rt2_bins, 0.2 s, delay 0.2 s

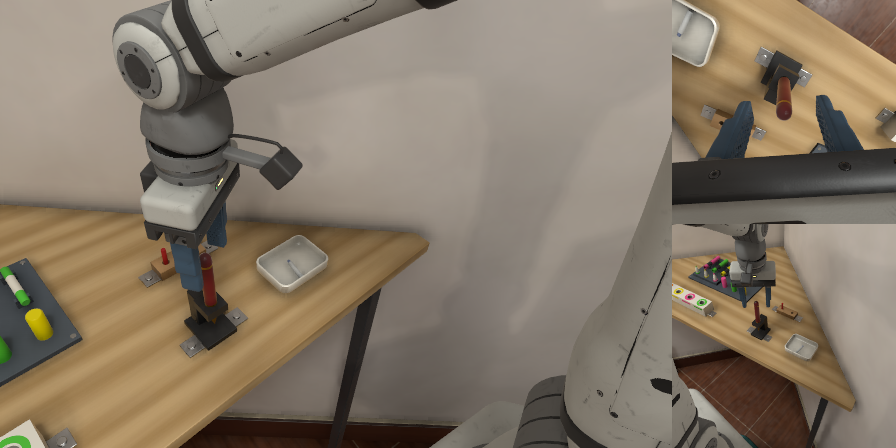R 421 178 142, 0 0 -100, -71 71 0, 56. Camera 77 282 523, 57 -46 -68, -55 -83 10

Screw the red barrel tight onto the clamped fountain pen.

0 128 128 146 128 128 128 2
